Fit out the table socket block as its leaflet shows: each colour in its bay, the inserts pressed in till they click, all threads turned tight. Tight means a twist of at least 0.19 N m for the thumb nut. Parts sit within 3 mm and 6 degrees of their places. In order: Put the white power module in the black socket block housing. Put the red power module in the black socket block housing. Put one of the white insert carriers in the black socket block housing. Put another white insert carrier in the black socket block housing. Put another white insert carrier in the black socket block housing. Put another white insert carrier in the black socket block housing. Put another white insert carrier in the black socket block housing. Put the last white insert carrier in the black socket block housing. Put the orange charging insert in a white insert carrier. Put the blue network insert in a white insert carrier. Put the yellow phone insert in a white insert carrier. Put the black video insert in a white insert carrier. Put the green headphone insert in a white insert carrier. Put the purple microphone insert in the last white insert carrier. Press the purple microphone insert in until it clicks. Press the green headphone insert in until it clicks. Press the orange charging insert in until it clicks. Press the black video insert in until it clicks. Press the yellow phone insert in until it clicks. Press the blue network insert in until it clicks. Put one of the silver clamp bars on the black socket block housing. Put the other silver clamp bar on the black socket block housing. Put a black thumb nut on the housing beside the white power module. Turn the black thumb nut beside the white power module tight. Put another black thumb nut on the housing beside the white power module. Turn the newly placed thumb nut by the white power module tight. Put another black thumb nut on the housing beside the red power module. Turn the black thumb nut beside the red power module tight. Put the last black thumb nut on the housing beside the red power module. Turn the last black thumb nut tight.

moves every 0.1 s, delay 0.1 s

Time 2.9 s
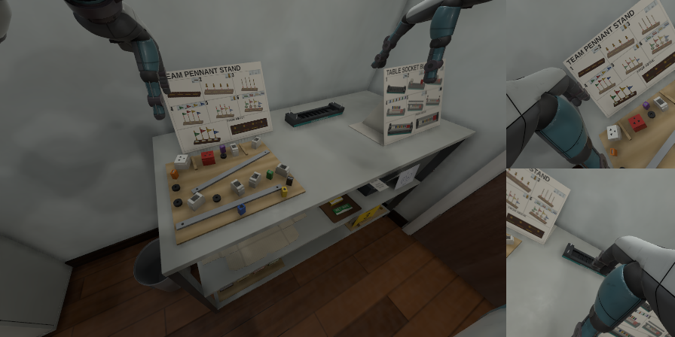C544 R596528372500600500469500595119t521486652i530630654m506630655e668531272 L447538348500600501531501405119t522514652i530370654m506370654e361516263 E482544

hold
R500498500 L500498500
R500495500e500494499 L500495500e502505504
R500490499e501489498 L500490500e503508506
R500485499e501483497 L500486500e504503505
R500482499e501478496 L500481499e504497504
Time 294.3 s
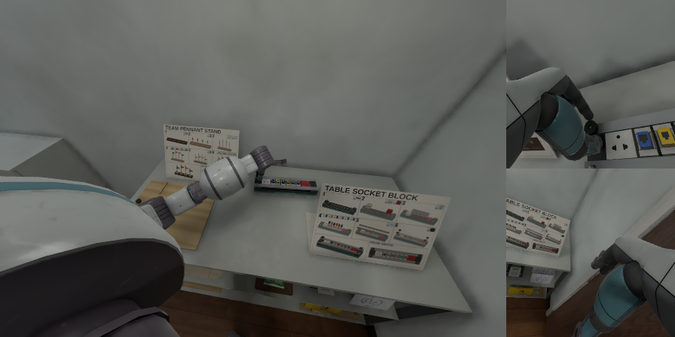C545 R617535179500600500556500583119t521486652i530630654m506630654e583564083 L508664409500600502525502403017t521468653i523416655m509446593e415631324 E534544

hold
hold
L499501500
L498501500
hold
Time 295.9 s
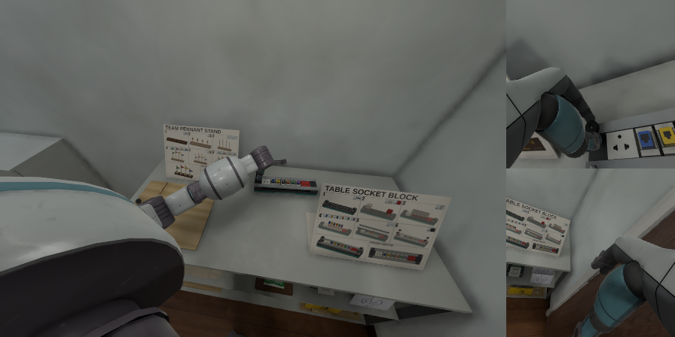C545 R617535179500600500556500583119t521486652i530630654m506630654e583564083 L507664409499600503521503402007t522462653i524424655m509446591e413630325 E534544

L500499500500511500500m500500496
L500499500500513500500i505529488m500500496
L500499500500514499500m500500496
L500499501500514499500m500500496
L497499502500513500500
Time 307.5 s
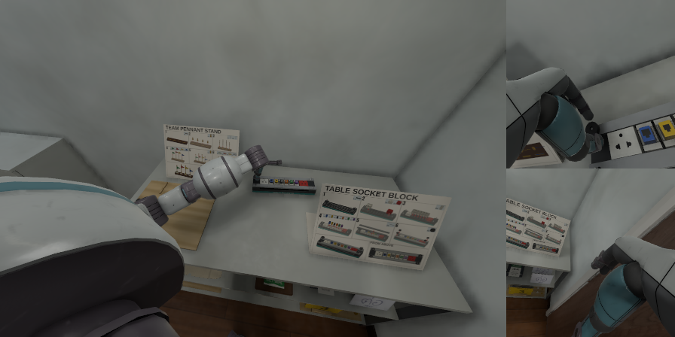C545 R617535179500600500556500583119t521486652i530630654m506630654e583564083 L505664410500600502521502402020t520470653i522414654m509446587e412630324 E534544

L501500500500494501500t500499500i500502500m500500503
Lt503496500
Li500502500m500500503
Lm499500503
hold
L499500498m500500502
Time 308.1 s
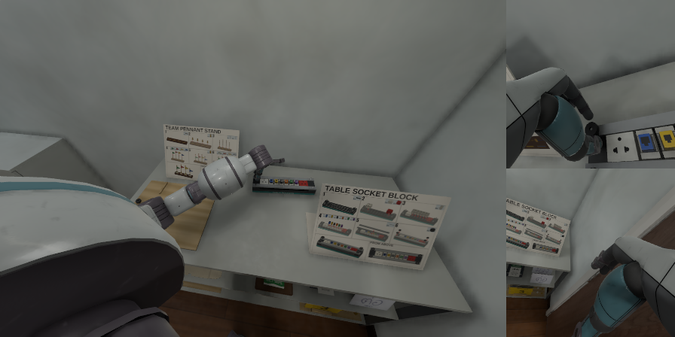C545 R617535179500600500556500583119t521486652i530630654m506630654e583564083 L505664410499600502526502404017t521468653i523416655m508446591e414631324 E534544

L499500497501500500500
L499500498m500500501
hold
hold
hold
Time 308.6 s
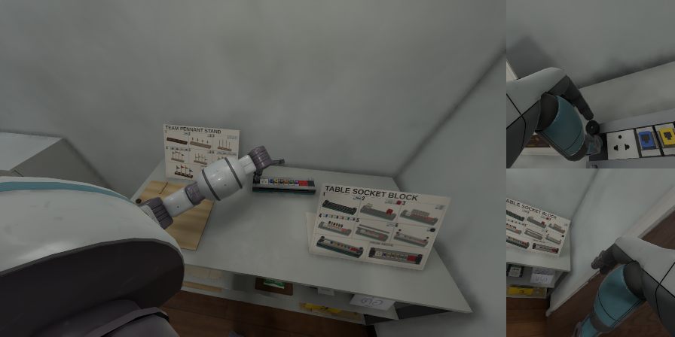C545 R617535179500600500556500583119t521486652i530630654m506630654e583564083 L505664409499600503526503404017t521468653i523416655m508446593e413631323 E534544

Lt500497500i500503500
L500501499499501500500t501496500i501505500
hold
L500500500t500497500i500505500
Lt500497500i500505500
Lt500497500i500502500
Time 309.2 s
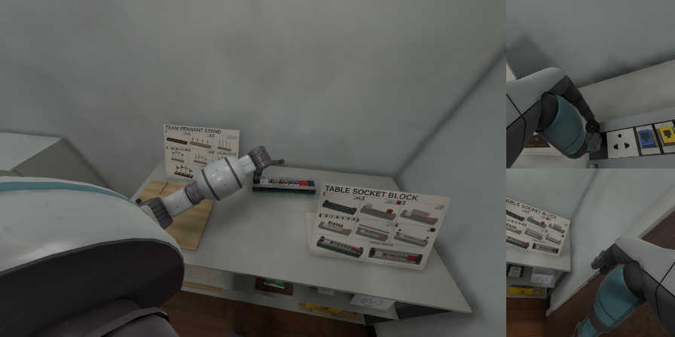C545 R617535179500600500556500583119t521486652i530630654m506630654e583564083 L505664409499600502525502403009t521464653i523422655m508446593e413631324 E534544

L500500500500502500500t500501500i500502499e495496502
L500500500500505500500t501490497i502512496m500500498
L500500500500507500500t502479493i504523492m500501496
L500500500500509499500t503471490i505529489
L500499500500511499500m500500496
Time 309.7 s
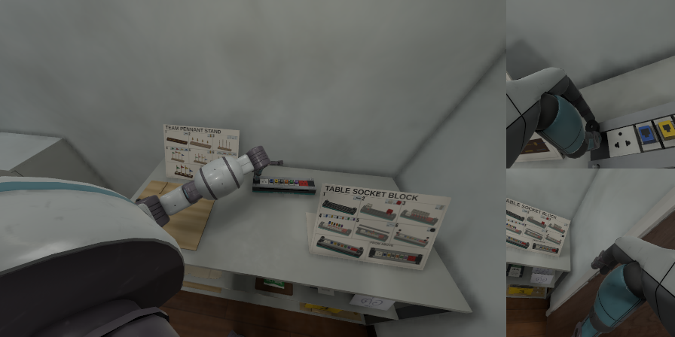C545 R617535179500600500556500583119t521486652i530630654m506630654e583564083 L505664409499600503516503401006t522462652i524425654m508446590e409629324 E534544

L500499500500512500500m500500496
L501500500500512500500m500500496
L501500500500512499500m500500496
L501500500500512499500
L501500500500511499500t499473490i505528488m500500496
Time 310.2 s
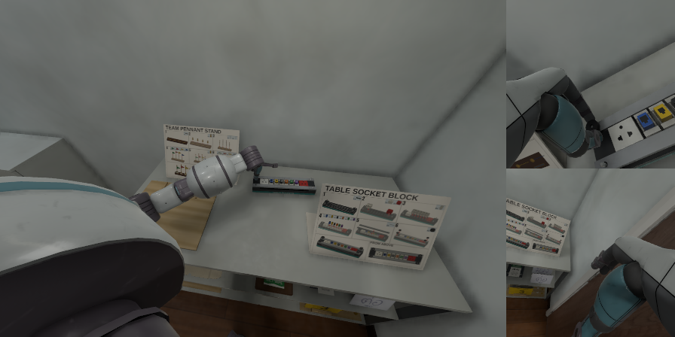C545 R617535179500600500556500583119t521486652i530630654m506630654e583564083 L505664409500600503494503400006t525461653i524424655m509446584e402624325 E534544

L501500500500507499500
L501500500500503500500m500500497
L501500500499502500500t497473490m500499498
L501500500499502500500
L501500500500502500500i505529488m500498498
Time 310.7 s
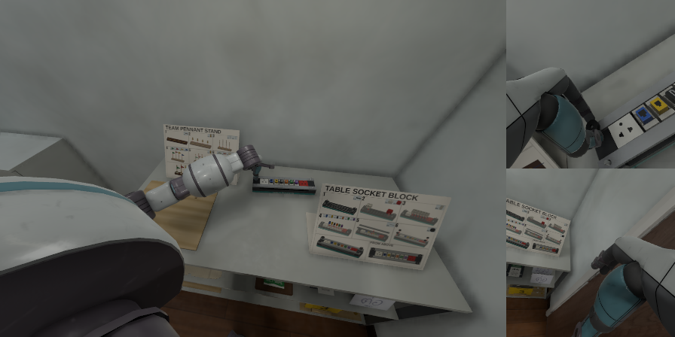C545 R617535179500600500556500583119t521486652i530630654m506630654e583564083 L505664409500600503487503401006t526462653i524424655m509445580e400623325 E534544

L501500500500503500500
hold
L498500501500502500500i497524489
hold
L496500502500501500500t503473490
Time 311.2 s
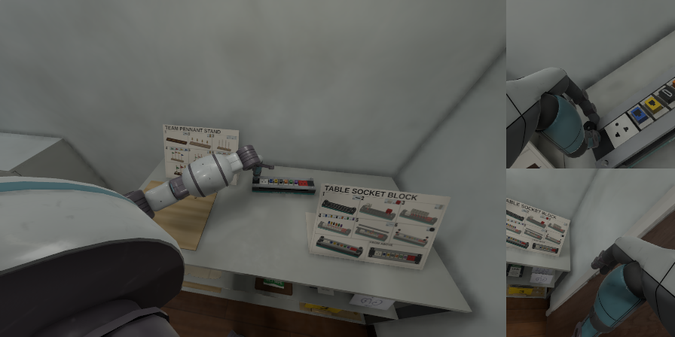C545 R617535179500600500556500583119t521486652i530630654m506630654e583564083 L506664409500600503483503401003t520460652i531429654m509444578e399622325 E534544

L495500502500501500500
L494500502500501500500
Lt505473490
L494500502500500501500
hold
Lt505474490
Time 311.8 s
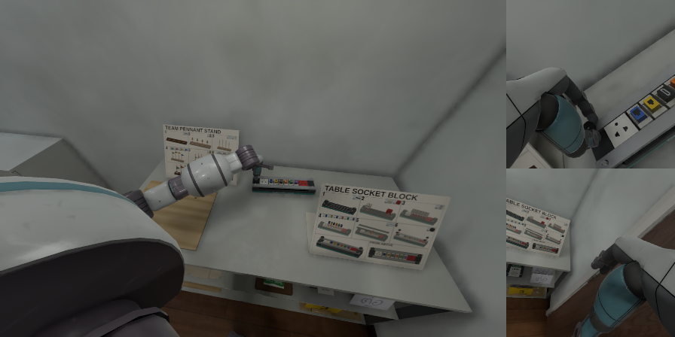C545 R617535179500600500556500583119t521486652i530630654m506630654e583564083 L506664409501600503481503402003t522460652i529428654m509444578e398622325 E534544

L499500500500500500500
hold
Lt504473490i500525489
hold
hold
Lt497483493i504523490
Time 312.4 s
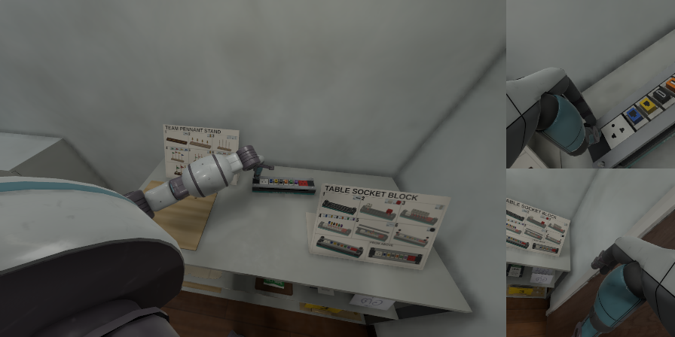C545 R617535179500600500556500583119t521486652i530630654m506630654e583564083 L507664408502600503480503402000t528449649i525432653m509444578e399622325 E534544

hold
L493500501t496486495i503520491m500501501
L491500502499499501500t493498499i499509495m500501506
L491500503t491512503i496493500m500501507
L491501503500499501500t490518503i495485501m500502510
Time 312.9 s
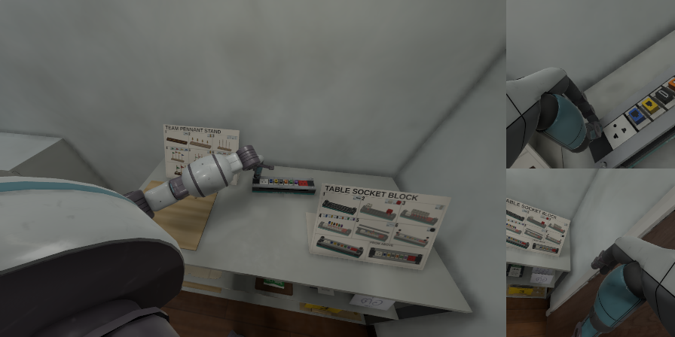C545 R617535179500600500556500583119t521486652i530630654m506630654e583564083 L506664409501600503481503402000t530451650i528432653m509445582e399622325 E534544

Lt490519503i496482502m500501509
L493501501t489515501i496488501m500500507
Lt496506500i498497500m500500503
Lt500499500m500499501
Lt502497500i500502500
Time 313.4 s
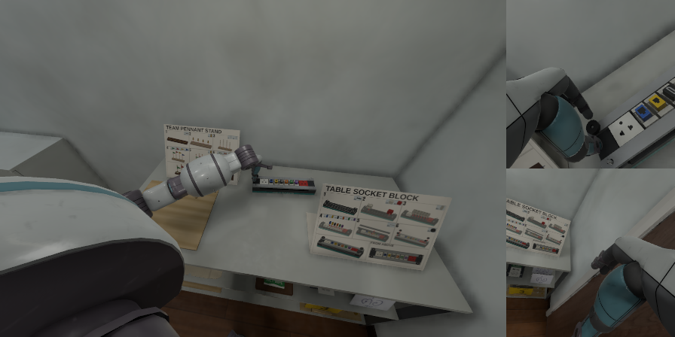C545 R617535179501600500556500583119t521486652i530630654m506630654e584564083 L505664409501600503482503402021t519472653i522414655m509446593e399622325 E534544

hold
L500500500500497500500
L499500500500491500500
L499501500500484500500
L500500500500479500500
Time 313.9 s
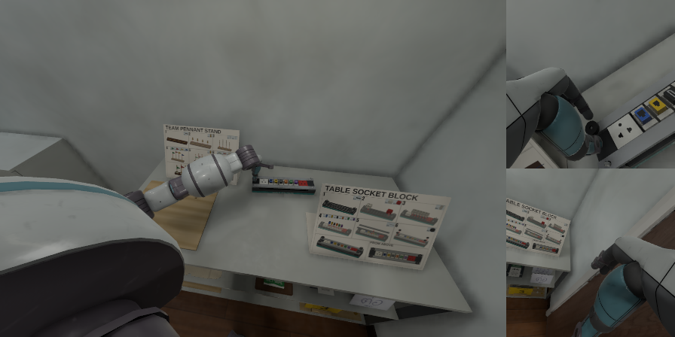C545 R617535179500600500556500583119t521486652i530630654m506630654e583564083 L505664409501600503491503400018t521469653i523415655m509445593e402625324 E534544

L501500499500480501500
L501500499500485501500
L500500499500491501500
hold
L500500500
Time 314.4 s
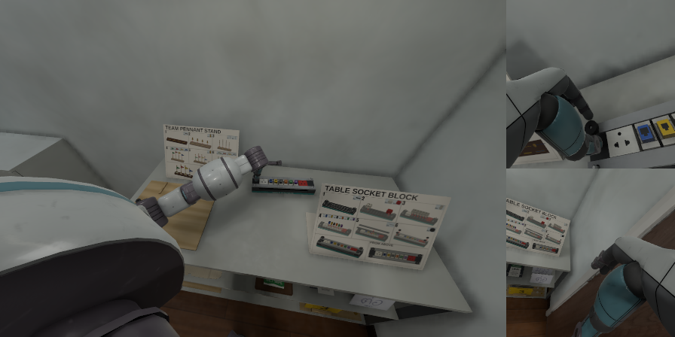C545 R617535179500600500556500583119t521486652i530630654m506630654e583564083 L504664409500600503518503402018t521469653i523415655m509445593e410630323 E534544

hold
hold
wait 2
L501500500
hold
hold
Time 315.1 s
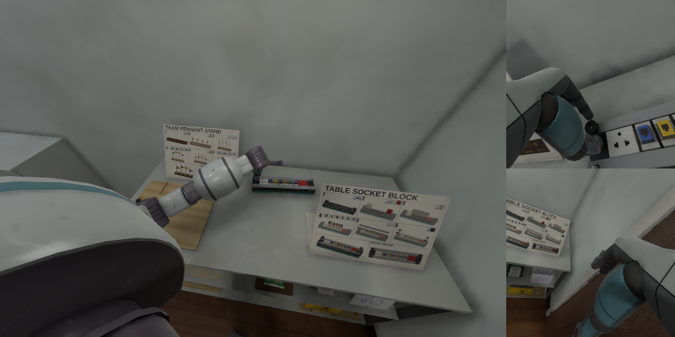C545 R617535179500600500556500583119t521486652i530630654m506630654e583564083 L505664409500600503518503402018t521469653i523415655m509445593e410630323 E534544

L500501500
hold
L500500500500501500500i500501500
L499500500500508500500t500496500i500505500e486491502
L497500500500516500500
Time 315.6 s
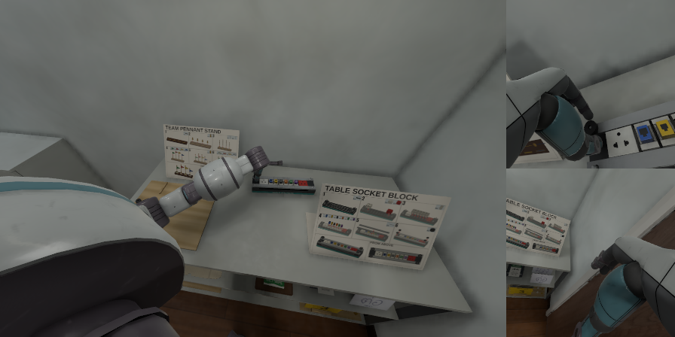C545 R617535179500600500556500583119t521486652i530630654m506630654e583564083 L505664409500600503516503401018t521469653i523416655m509445593e410630323 E534544

L497499500500514499500t500496500i500505500
Lt500496500i501505500
Lt500496500i501505500
L500500500t500501500i500503500
Lt501490497i502511496m500500499
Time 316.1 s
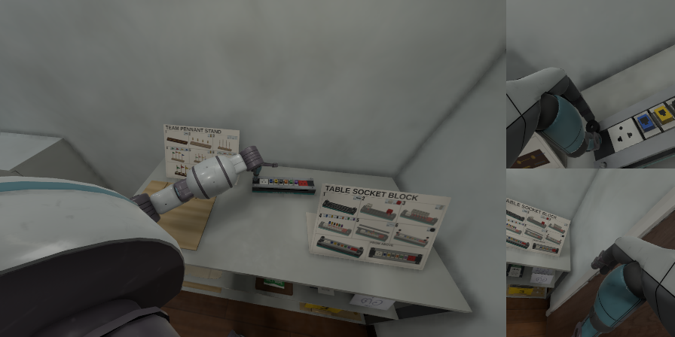C545 R617535179500600500556500583119t521486652i530630654m506630654e583564083 L504664409500600503501503400009t521464653i524422655m509445593e403626324 E534544

Lt503477492i504523491m500501496
Lt504466487i506533485
Lm500500496
Lm500500496
Lm500500496
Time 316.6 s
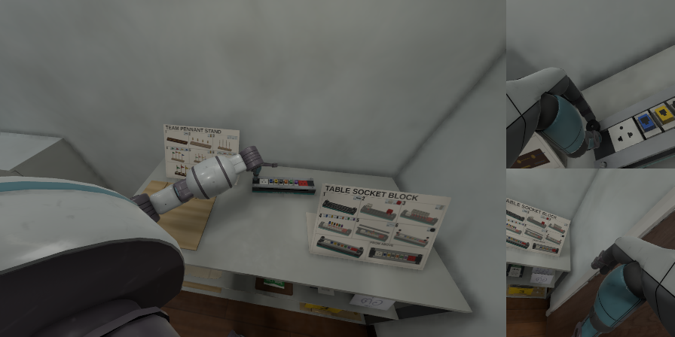C545 R617535179500600500556500583119t521486652i530630654m506630654e583564083 L504664409500600503501503400006t522461652i525424654m509446588e403626324 E534544

L501500500500502500500m500500496
L500500500500504500500
L500500500500506500500m500500496
L501500500500508500500
L501500500499508500500m500500497
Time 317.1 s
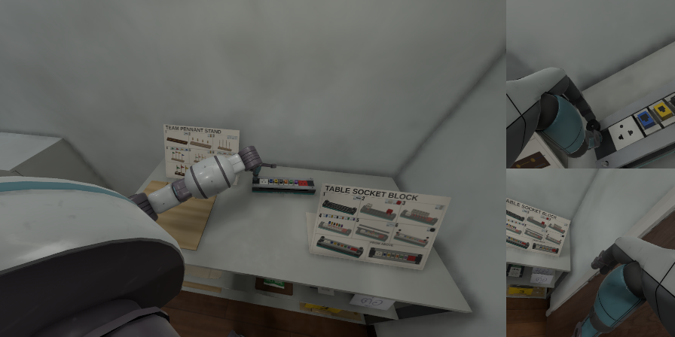C545 R617535179500600500556500583119t521486652i530630654m506630654e583564083 L504665409500600503495503400006t524461653i525424654m509446582e402625324 E534544

L501500500499508500500m500499498
L501500500500507500500
L501500500500506500500
L501500500500505499500
L502500500500504499500
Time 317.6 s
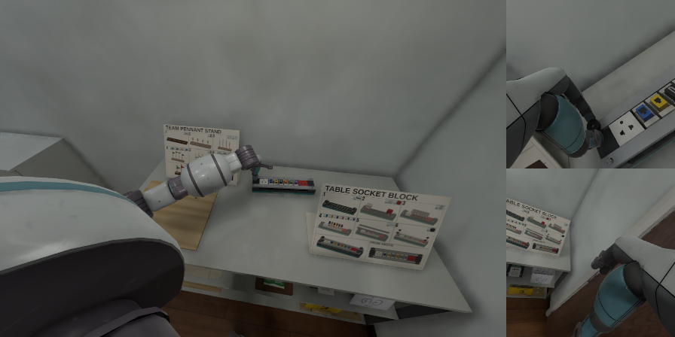C545 R617535179500600500556500583119t521486652i530630654m506630654e583564083 L504664409500600503483503401007t525462653i525424654m509445579e398622324 E534544

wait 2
Lt499468488m500499499
hold
L500500500500500500500
hold
L501500500
hold
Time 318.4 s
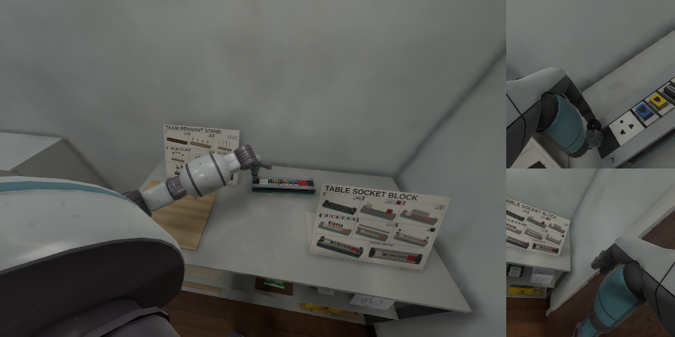C545 R617535179500600500556500583119t521486652i530630654m506630654e583564083 L504664409500600503483503402007t525462653i525424654m509444578e398622324 E534544

L500500500500500500500t498468488
hold
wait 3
L501500500t498483495i502517494
L502500500500502500500t499500500i500501500
L502500500t500501500i500499500
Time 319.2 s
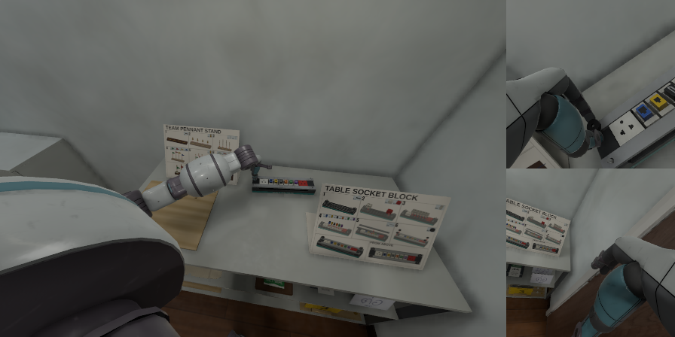C545 R617535179500600500556500583119t521486652i530630654m506630654e583564083 L504664409500600503483503402009t525463653i524423655m509444578e398622324 E534544

hold
Lt500500499i501500500
L500498500t500501500
L500489500t500504500i500496500m500500501
L498477501t498507500i498492499m500501506
L489463501t498505500m500500507
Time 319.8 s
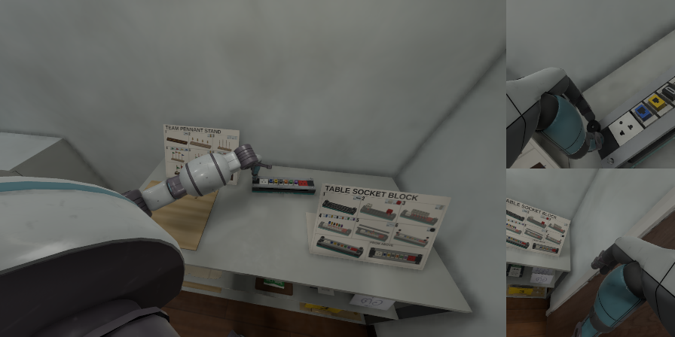C545 R617535179500600500556500583119t521486652i530630654m506630654e583564083 L504661409500600503482503402015t525467653i525419655m509444579e397620326 E534544

L479453500500499500500t497502500i498496500m500500507
L471447500499498500500m500500507
L466446500499498500500m500500503e471466507
L462448500499497500500m500500503
L458454500499497500500m500500502
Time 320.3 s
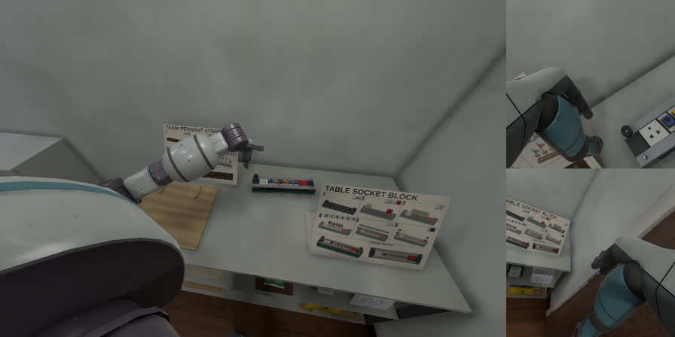C545 R617535179500600500556500583119t521486652i530630654m506630654e583564083 L492638409500600503484503401021t522470653i522413655m509445589e387609328 E534544

L457474499499497500500
L457494498499497500500m500500502
L458505497499497500500m500501502
L459506497500497501500e476498472
L460509495500497501500e490527464
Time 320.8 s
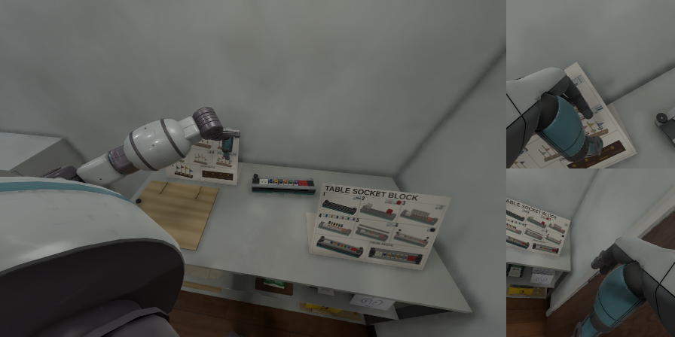C545 R617535179500600500556500583119t521486652i530630654m506630654e583564083 L467626408501600503490503401020t522470653i522413655m509445592e365593318 E534544

L460512493500496500500e499544458
L454513490500496500500e500543453
L448515486500495501500e492528450
L444516481500495501500e486516447
L443518477499495501500
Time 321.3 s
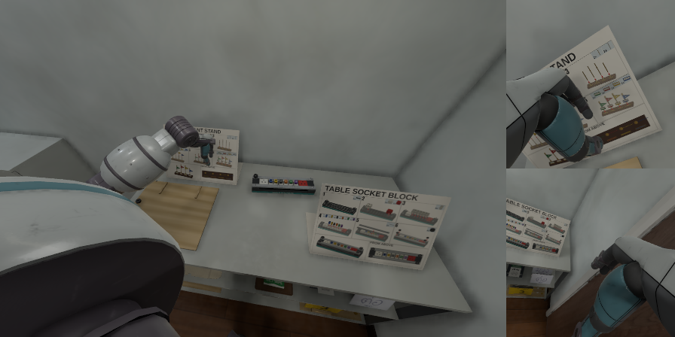C545 R617535179500600500556500583119t521486652i530630654m506630654e583564083 L442633403501600503497503400020t522470653i522413655m509446593e361611291 E534544

L444519472499495501500
L447517469500495501500
L449517464500495501500
L451517461500495501500
L454517458499495501500e497501434
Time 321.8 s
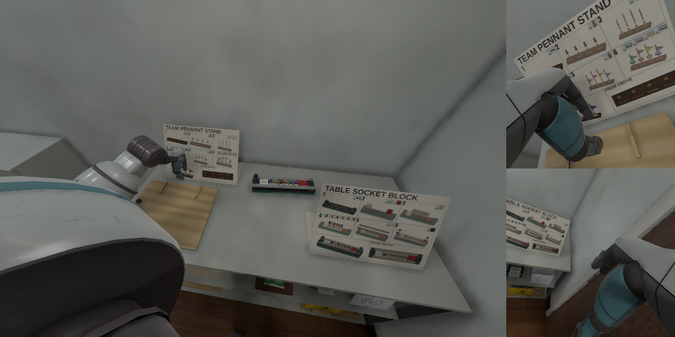C545 R617535179500600500556500583119t521486652i530630654m506630654e583564083 L413643386501600503506503400020t522470653i522413655m509446593e358616257 E534544

L456517456499495501500e500497436
L458516454500495501500e505496435
L460517453500495500500e508494434
L464519454500496500500
L467522458499496500500
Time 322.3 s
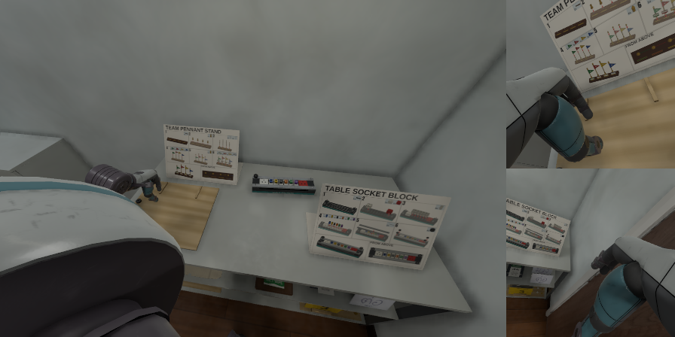C545 R617535179500600500556500583119t521486652i530630654m506630654e583564083 L392651363500600503514503401020t522470653i522413655m509446593e359614227 E534544

L474524467499497501500
L482526477500498501500
L490523487500498500500
L497517495
L500510499
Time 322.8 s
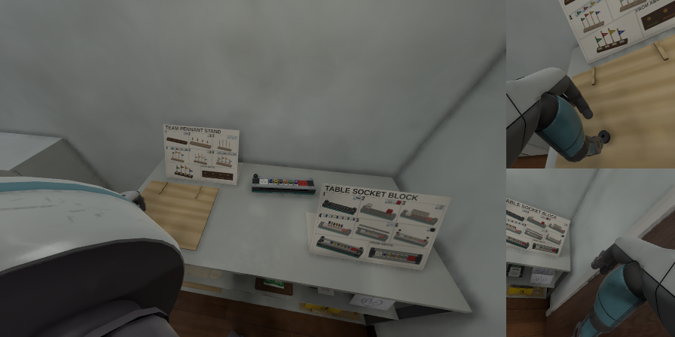C545 R617535179500600500556500583119t521486652i530630654m506630654e583564083 L379664347500600502520502402020t522470653i522413655m509446593e367613206 E534544

hold
hold
hold
Le491489502
Le480476503
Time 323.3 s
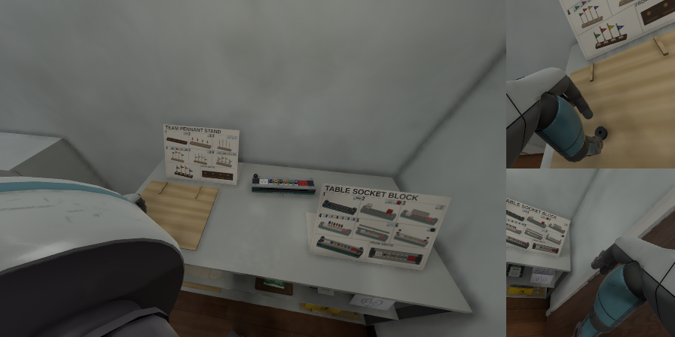C545 R617535179500600500556500583119t521486652i530630654m506630654e583564083 L379666347500600502520502402020t522470653i522413655m509446593e365612206 E534544

L499500500e476470505
Le477470506
Le478470507
Le480471508
Le487480506
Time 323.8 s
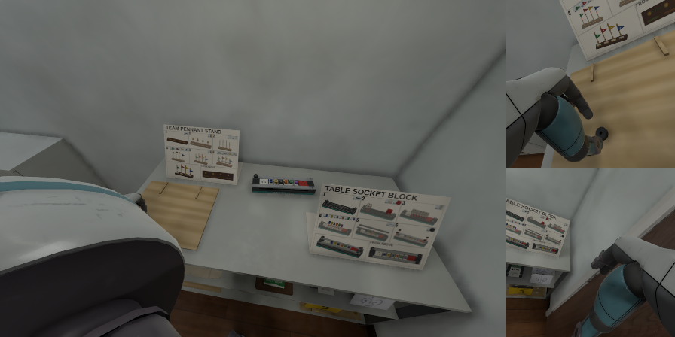C545 R617535179500600500556500583119t521486652i530630654m506630654e583564083 L379666347500600502520502402020t522470653i522413655m509446593e354596210 E534544

hold
hold
hold
L500507501
L500514502
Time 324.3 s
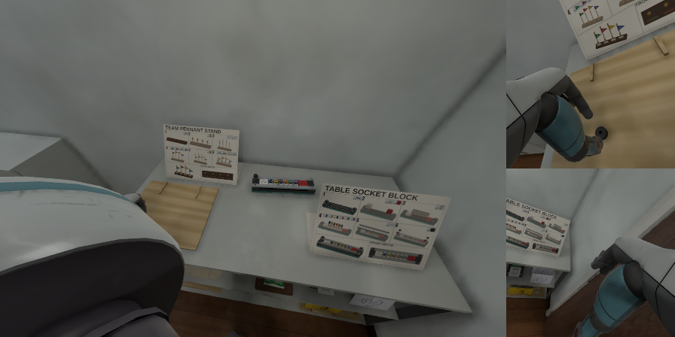C545 R617535179500600500556500583119t521486652i530630654m506630654e583564083 L379666347500600502520502402020t522470653i522413655m509446593e352595210 E534544

L500517501
L500516500
L500512500
L501508500
L500505500
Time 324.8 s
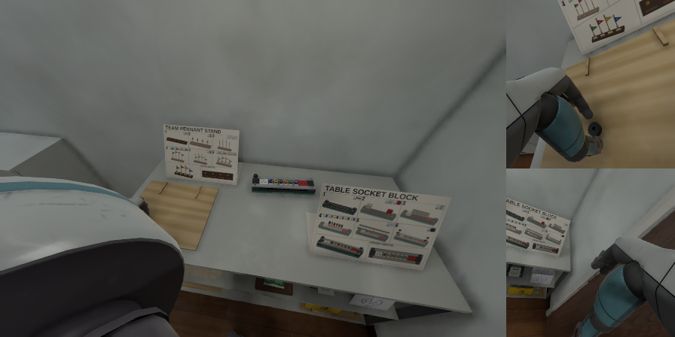C545 R617535179500600500556500583119t521486652i530630654m506630654e583564083 L379674348500600502520502402020t522470653i522413655m509446593e354599211 E534544

hold
hold
Lt499498500i500503500
Lt500496500i501505500
hold
Lt500496500i501505500
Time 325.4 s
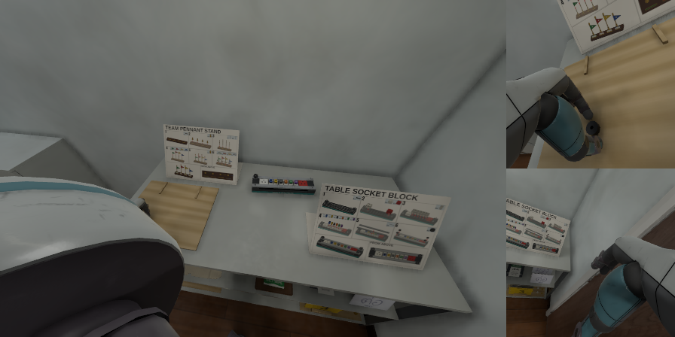C545 R617535179500600500556500583119t521486652i530630654m506630654e583564083 L379675348500600502520502402018t521469653i523416655m509446593e354599211 E534544

Lt500497500i500505500
Lt500496500i500505500
Li501505500
Lt500496500i501506500
Lt500498500i501504499
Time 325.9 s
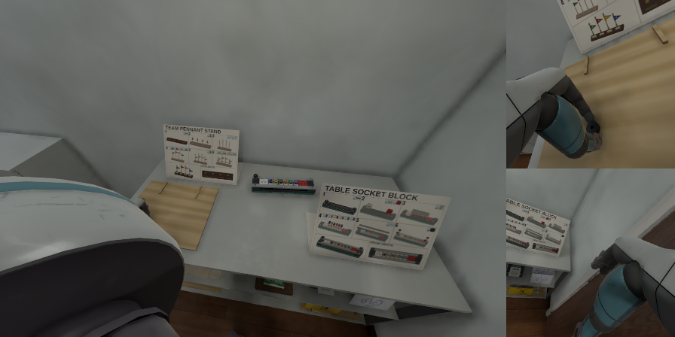C545 R617535179500600500556500583119t521486652i530630654m506630654e583564083 L379675348500600502520502402011t522465653i524422655m509446593e354599211 E534544

Lt500494499i501507498m500500497
Lt500490497i501510496m500501496
Lt501490497m500500496
L500495500t501489497i502511497m500500496
L500485500m500500496
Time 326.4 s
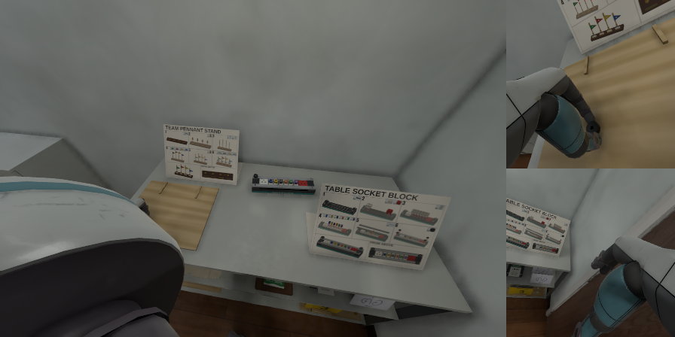C545 R617535179500600500556500583119t521486652i530630654m506630654e583564083 L379675348500600502520502402009t522464653i524424654m509446589e354598211 E534544

L504473505m500500496e492489505
L512462512e488488515
L521462524500501500500m500500496e487496528
L531471535500502500500e489506546
L539481543500503500500m500500496e490511557
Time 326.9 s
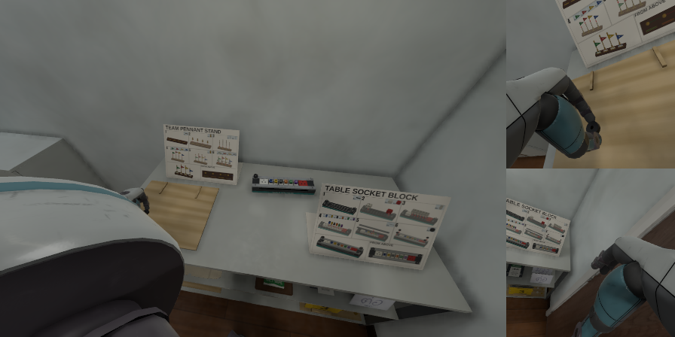C544 R617535179500600500556500583119t521486652i530630654m506630654e583564083 L386658355500600503519503402008t522464653i524424655m509446582e349596223 E534544

L542489544499504500500e494512564
L544492543500504500500m500499498e497511564
L546493541500503500500e500509565
L548492538500503500500e503506565
L550492536500504500500e505503563
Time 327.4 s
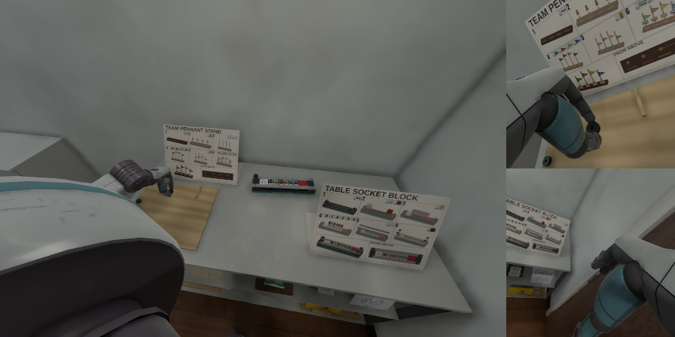C545 R617535179500600500556500583119t521486652i530630654m506630654e583564083 L407653376500600502513502401009t522464653i524424655m509445579e347601250 E534544

L552492532501504500500e508499562
L554493528500503500500
L555493523500503500500
L555493518501504499500
L553493513501504499500e517496548
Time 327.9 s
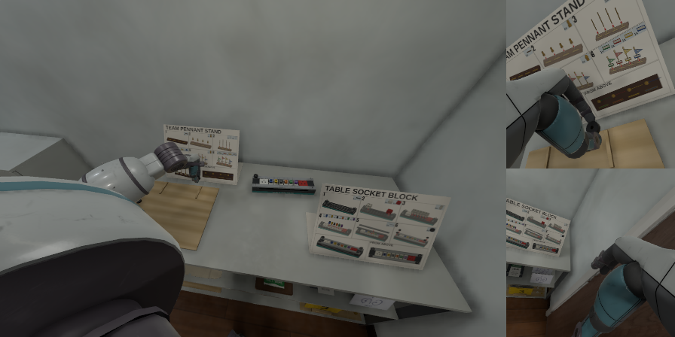C545 R617535179500600500556500583119t521486652i530630654m506630654e583564083 L436649393499600502507502400009t522464653i524424655m509445579e353601286 E534544

L548493509500503499500e516492545
L545494506500503499500e517493540
L544495503500503499500t502489497i501510497e522503533
L546496501500503499500e528516527
L548497500500503499500
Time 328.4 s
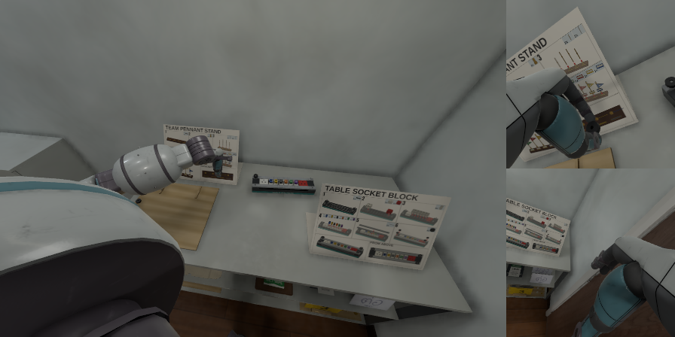C545 R617535179500600500556500583119t521486652i530630654m506630654e583564083 L464645397499600502501502400009t522463653i524424655m509445579e366601312 E534544

L552503498500503499500
L556511496500503499500
L553518494500503499500
L547523494500503500500
L537523495
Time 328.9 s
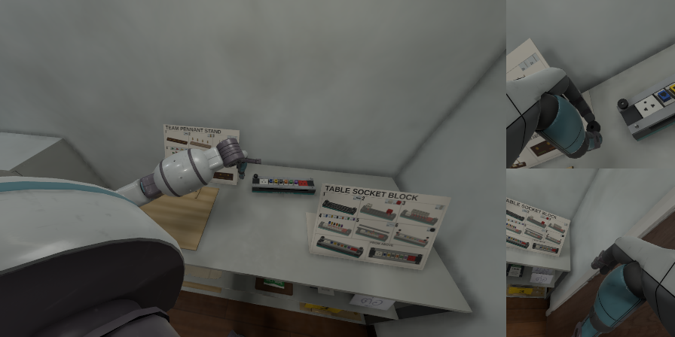C545 R617535179500600500556500583119t521486652i530630654m506630654e583564083 L492650396500600502496502400008t523463653i524423655m509445579e389619320 E534544

L528519496501501499500
L518515497501501499500
L509512498e506505500
L504506499e501500501
hold
